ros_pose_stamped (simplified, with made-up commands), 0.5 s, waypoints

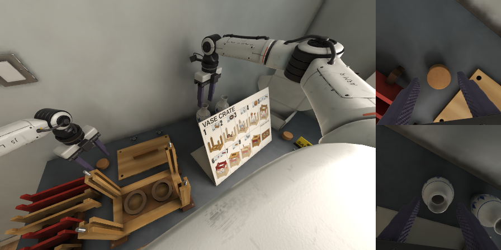R 561 -387 180, 0 0 -100, 23 -97 0, 68. L 571 171 57, 1 0 -100, 62 -78 0, 70. Base. Head -30 47. Camera 139 -40 578, 59 -34 -73, -50 -87 0
right_pose: {position: {x: 0.5612, y: -0.3866, z: 0.1802}, orientation: {x: 0.993, y: 0.116, z: 0.001, w: 0.002}}
right_gripper: {position: 0.0677}
left_pose: {position: {x: 0.5714, y: 0.1712, z: 0.0565}, orientation: {x: -0.944, y: -0.330, z: -0.003, w: 0.000}}
left_gripper: {position: 0.0699}
base: {forward: 0.0000, left: 0.0000, turn_left: 0.000}
head: {pan: -0.522, tilt: 0.819}

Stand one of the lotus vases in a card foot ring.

right_pose: {position: {x: 0.5615, y: -0.3857, z: 0.1404}, orientation: {x: 0.993, y: 0.116, z: 0.002, w: 0.002}}
left_pose: {position: {x: 0.5713, y: 0.1712, z: 0.0566}, orientation: {x: -0.944, y: -0.330, z: -0.003, w: 0.000}}
